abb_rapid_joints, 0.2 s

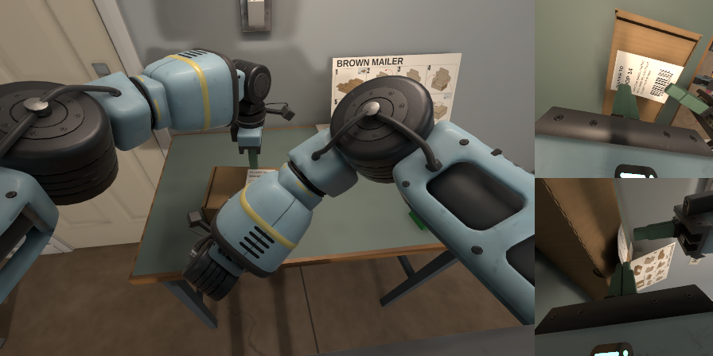R joints 123 -11 -129 102 43 -110 51, 511 -20 95, 88 -40 -26, 27 -4 96, 0. L joints 123 -7 -112 43 115 -82 -52, 604 -19 113, -6 -1 -100, -99 14 6, 0. Torso joints 417. Base. Head -6 47. Camera 188 -9 504, 68 -7 -73, -11 -99 0
T_ROB_R: MoveAbsJ [123.1,-11.4,-129.3,101.8,43.0,-109.9,51.3], vmax, fine, tool0;
T_ROB_R: g_MoveTo 0.3;
T_ROB_L: MoveAbsJ [123.2,-6.8,-112.2,43.0,115.4,-82.3,-52.2], vmax, fine, tool0;
T_ROB_L: g_MoveTo 0.0;
Set_torso [416.9];
Set_base [0.0,0.0,0.0];
Set_head [-6.2,47.0];

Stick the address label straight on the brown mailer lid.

T_ROB_R: MoveAbsJ [123.1,-11.4,-129.3,101.8,43.1,-109.8,51.2], vmax, fine, tool0;
T_ROB_R: g_MoveTo 0.0;
T_ROB_L: MoveAbsJ [120.1,-10.0,-112.4,38.3,114.0,-81.7,-53.0], vmax, fine, tool0;
T_ROB_L: g_MoveTo 0.4;
Set_base [-0.1,0.1,0.0];
